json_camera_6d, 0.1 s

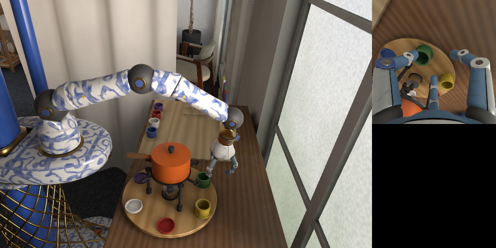R 121 177 1078, -14 78 61, 31 62 -72, 72, tips 0 -44 146, 38 22 146, -38 22 146. Base. Camera 840, 5 -84 -54
{"arm": {"position": [0.121, 0.177, 1.078], "rotation": [0.939, -0.090, 0.331, 0.314, 0.619, -0.720], "gripper": 0.072, "thumb": [0.000, -0.044, 0.146], "index": [0.038, 0.022, 0.146], "middle": [-0.038, 0.022, 0.146]}, "base": [0.000, 0.000, 0.000]}

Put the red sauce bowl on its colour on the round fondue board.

{"arm": {"position": [0.111, 0.142, 1.122], "rotation": [0.889, -0.203, 0.411, 0.448, 0.575, -0.685], "gripper": 0.072, "thumb": [0.000, -0.044, 0.146], "index": [0.038, 0.022, 0.146], "middle": [-0.038, 0.022, 0.146]}, "base": [0.000, 0.000, 0.000]}
